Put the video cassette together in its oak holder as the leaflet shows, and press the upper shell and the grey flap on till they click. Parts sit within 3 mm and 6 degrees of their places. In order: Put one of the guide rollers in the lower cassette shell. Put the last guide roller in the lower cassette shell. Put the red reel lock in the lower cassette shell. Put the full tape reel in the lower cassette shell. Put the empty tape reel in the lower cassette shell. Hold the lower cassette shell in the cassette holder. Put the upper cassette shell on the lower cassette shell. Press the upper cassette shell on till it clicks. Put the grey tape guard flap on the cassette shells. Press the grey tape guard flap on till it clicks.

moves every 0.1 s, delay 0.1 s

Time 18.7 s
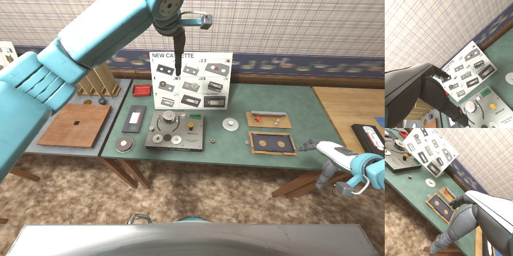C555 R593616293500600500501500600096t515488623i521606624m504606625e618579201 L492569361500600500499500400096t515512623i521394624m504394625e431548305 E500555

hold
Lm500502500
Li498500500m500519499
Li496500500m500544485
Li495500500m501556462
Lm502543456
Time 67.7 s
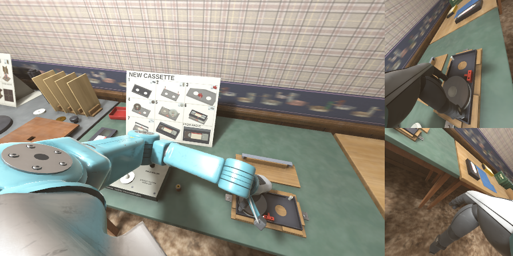C541 R600628197491599491570513570096t515488623i521606624m504606625e555583120 L550627303499600498414498449056t515501625i515404627m506455563e465588327 E544541

hold
hold
Lt500493500i501508501
Lt500498500i500502500
Lt500501500i500499500
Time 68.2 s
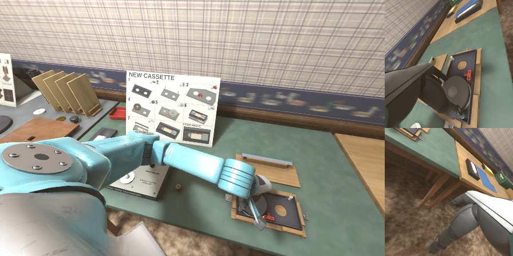C541 R600628197491599491570513570096t515488623i521606624m504606625e555583120 L550627303499600498414498449056t515501625i515405627m506455563e465589326 E544541

Li500498500
hold
hold
Li500501500
L500497500
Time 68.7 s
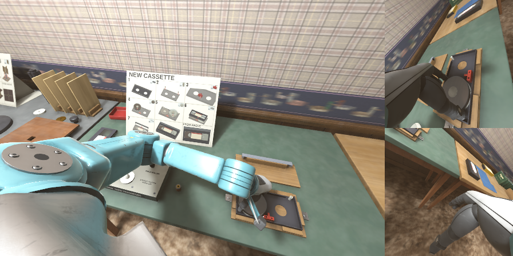C541 R600628197491599491570513570096t515488623i521606624m504606625e555583120 L550627303499600498414498449059t515503625i515403626m506455563e465589327 E544541

L500494500
L500489500i499499500
L499484501500501500500t500500501i499496499
L495479507500504500500t500503500i499493498m500500501e495486511
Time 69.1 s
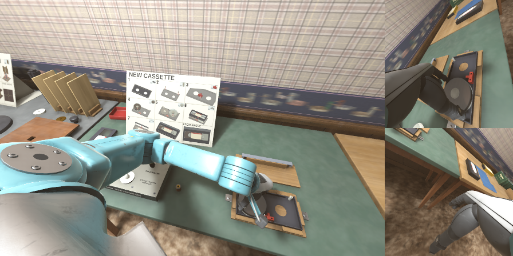C541 R600628197491599491570513570096t515488623i521606624m504606625e555583120 L550624303499600498414498449057t515503625i515405627m506455563e466588327 E544541

L489477515500507500500t500506499i500494499m500501505e484480516
L481483525501512499500t500506499m500500506e467477517
L474492533501516499500i500497499m500500506
L471498540501517499500i500497499m500500506
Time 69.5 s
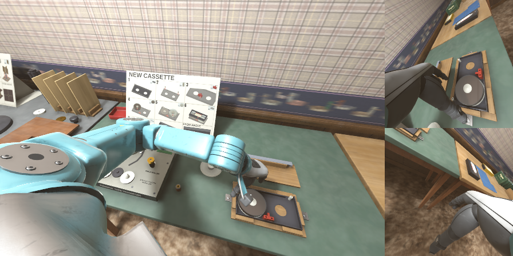C541 R600628197491599491570513570096t515488623i521606624m504606625e555583120 L544616311500600499408500461066t515509624i515399625m506456568e459581333 E544541

L471501542500517500500t500501500m500501505
L470501541500514500500m500501504
L468500539500511500500
L470502533500509500500
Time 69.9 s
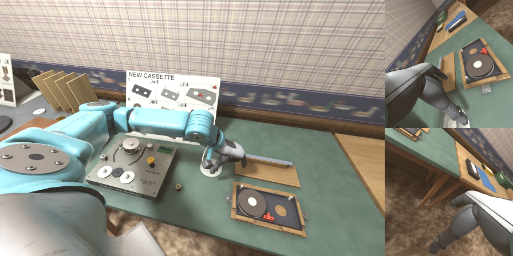C541 R600628197491599491570513570096t515488623i521606624m504606625e555583120 L532616328500600500402500482068t515510624i515396624m506457574e438569336 E544541

L474507528500508500500
L482514519500505500500
L488518512501503500500
L495513505
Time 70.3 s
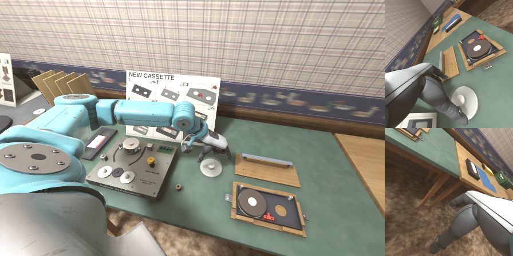C541 R600628197491599491570513570096t515488623i521606624m504606625e555583120 L523620339501600500400501492069t515510624i515396624m506457574e427563334 E544541

L498506501
L500501500
hold
hold
L500508500
